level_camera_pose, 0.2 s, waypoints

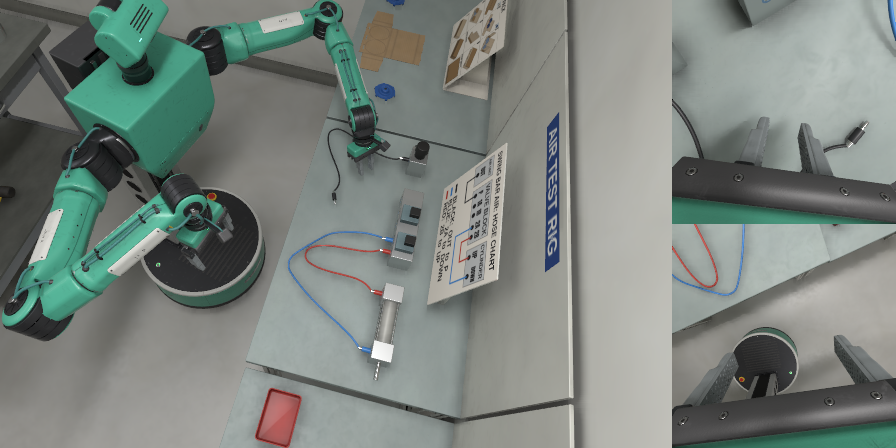R -223 972 437, 12 99 -5, -45 1 -89, 110. L 196 1239 866, 18 96 -23, -81 0 -59, 34. Base. Camera 2177, 7 89 46, 100 -7 0
R444743359512599495455501411110 L549810467518596477419500441034 B500500500

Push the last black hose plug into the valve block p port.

L541810461513596475411500454039
